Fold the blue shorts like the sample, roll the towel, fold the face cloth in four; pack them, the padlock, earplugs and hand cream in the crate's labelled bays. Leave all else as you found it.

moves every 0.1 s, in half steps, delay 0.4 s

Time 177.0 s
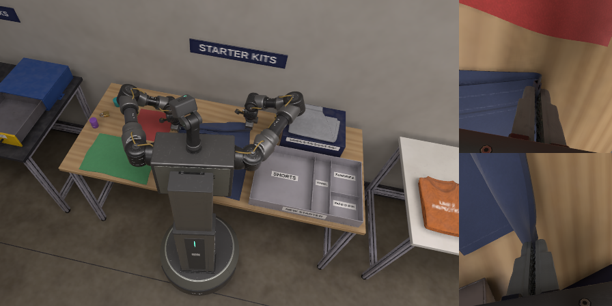C553 R545884590508593536519463591003e591792548 L434904599507593536519463591005e377806567

hold
hold
hold
R500498498
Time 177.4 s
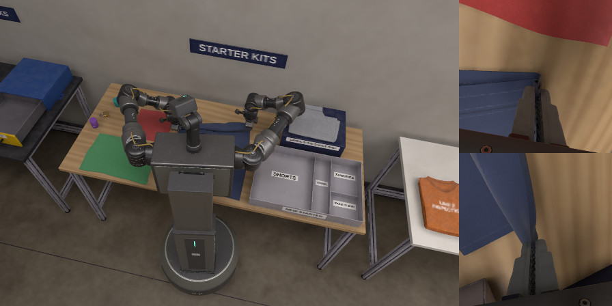C553 R545884590508593536519463591003e591792548 L434904599507593536519463591005e377806568

R500490498e496484501 L500490500e504484501
R500474500e496468501 L500474500e504468501
R500456500e498454502 L500456500e502456500
R500446498e500450500 L498446498e500450500
R500444498e500448500 L498444498e500448500
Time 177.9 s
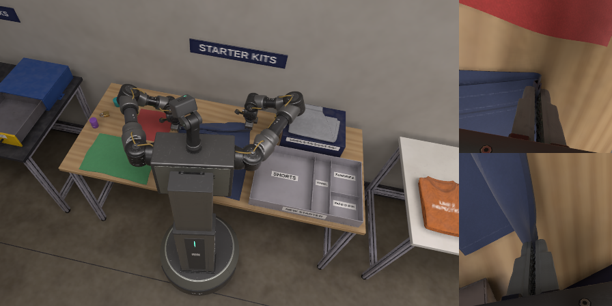C553 R545884590508593536519463591003e591792548 L434904599507593536519463591005e377806567

R500448500e500450500 L500448498e500450500
R502456500e498454502 L500456500e502456500
R500466500e497464504 L500468500e502464500
R500484500 L500484500
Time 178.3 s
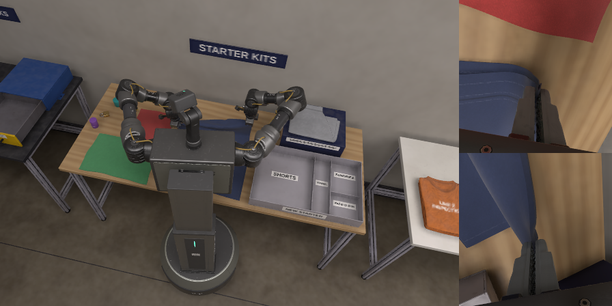C553 R545875590508593536519463591003e590783548 L434894599507593537519463591005e377797568

hold
hold
hold
hold
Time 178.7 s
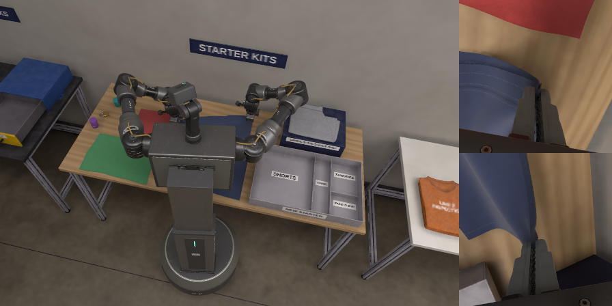C553 R545866590508593536519463591003e590773548 L434886599507593536519463591005e378787568

hold
hold
hold
B497500500
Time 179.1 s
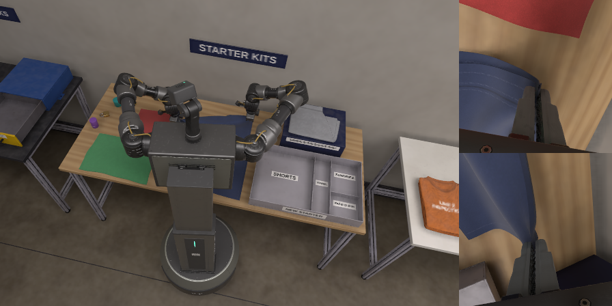C553 R545867590508593536519463591003e591774548 L434886599507593536519463591005e377787568

B488500500
B473500500
B459500500
B447500500
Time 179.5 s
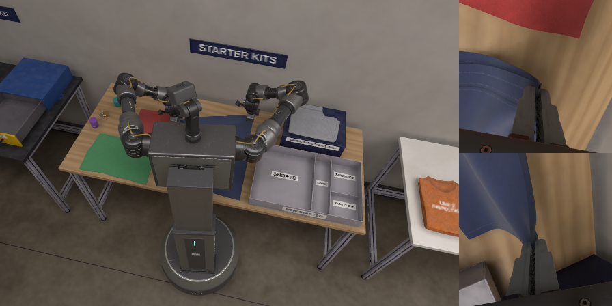C553 R545867590508593536519463591003e591774548 L434886599507593536519463591005e377787567

B440500500
B436500500
B438500500
B444500500
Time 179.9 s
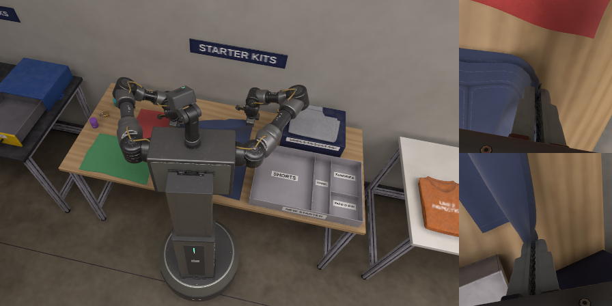C553 R545867576508593536519463591003e590773533 L434887584507593536519463591005e377787553

B454500500
B467500500
B482500500
hold
